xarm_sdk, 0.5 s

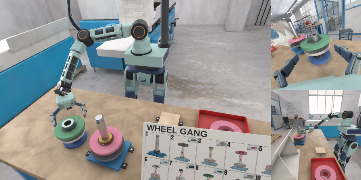R 623 -190 73, 70 69 -18, 70 -71 -1, 138. Base. Camera 1015 385 662, -73 -34 -59, -36 93 -9
arm.set_servo_cartesian([622.5, -190.2, 72.7, -177.7, -79.4, 42.5])
arm.set_gripper_position(849)
base.move(0.0, 0.0, 0.0)

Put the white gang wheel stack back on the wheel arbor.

arm.set_servo_cartesian([658.8, -156.9, 61.0, -177.6, -79.3, 42.4])
